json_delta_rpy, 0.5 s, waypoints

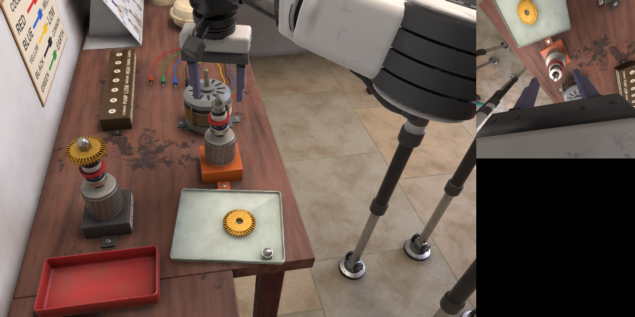R 625 -158 200, -1 0 -100, 91 -42 -1, 68. Camera 785 413 609, -24 -68 -70, -95 32 1

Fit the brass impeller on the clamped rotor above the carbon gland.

{"arm": {"position": {"x": 5.0, "y": 48.0, "z": 32.4}, "rotation": {"roll": 0.0, "pitch": -0.1, "yaw": -35.7}}}
